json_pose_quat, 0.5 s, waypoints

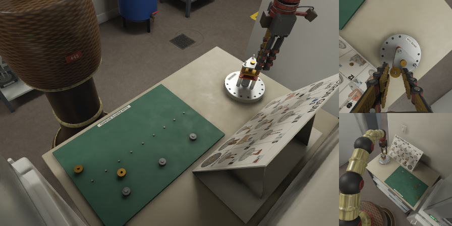R 683 430 152, -1 0 -100, -73 69 0, 29. Base. Camera 935 -236 666, -45 44 -78, 68 73 2
{"arm": {"position": [0.683, 0.430, 0.152], "rotation": [0.004, 0.396, -0.918, 0.001], "gripper": 0.029}, "base": [0.000, 0.000, 0.000]}

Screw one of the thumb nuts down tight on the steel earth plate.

{"arm": {"position": [0.682, 0.430, 0.157], "rotation": [0.002, 0.790, -0.614, -0.002]}}
